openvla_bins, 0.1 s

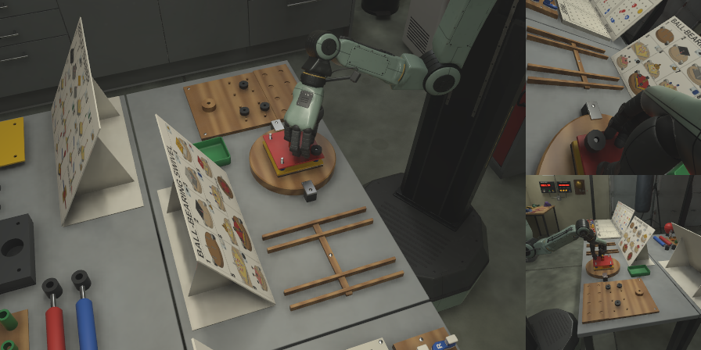R 117 -79 1395, 3 67 75, -45 67 -59, 32, tips 20 31 149, 31 83 150, 8 80 149, -13 49 80. Base. Camera 1071, -2 -66 -75

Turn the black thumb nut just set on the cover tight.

138 135 122 128 128 128 68 128 128 128 128 128 128 128 129 129 128 128 128 128 128 128
